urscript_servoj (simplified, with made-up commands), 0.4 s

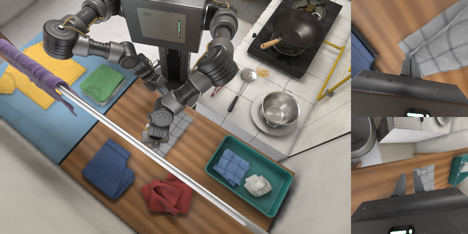R joints 112 7 -115 131 -33 -21 -140, 369 63 835, 13 56 -82, 19 80 58, 20. L joints 114 3 -137 81 -33 28 -165, 620 57 812, 8 -21 -97, -31 92 -23, 2. Torso joints 576. Base. Camera 841 224 1751, -37 -9 -93, -22 98 -1
right: servoj([1.9539, 0.1137, -2.0023, 2.2928, -0.5807, -0.3713, -2.4479])
right: rq_move(209)
left: servoj([1.9953, 0.0610, -2.3894, 1.4120, -0.5835, 0.4833, -2.8853])
left: rq_move(251)
set_torso([0.576])
set_base([0.000, 0.000, 0.0000])

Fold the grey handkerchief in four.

left: servoj([1.9904, -0.0127, -2.4001, 1.3533, -0.6458, 0.5306, -2.8302])
left: rq_move(255)
set_base([0.000, 0.000, -0.0001])
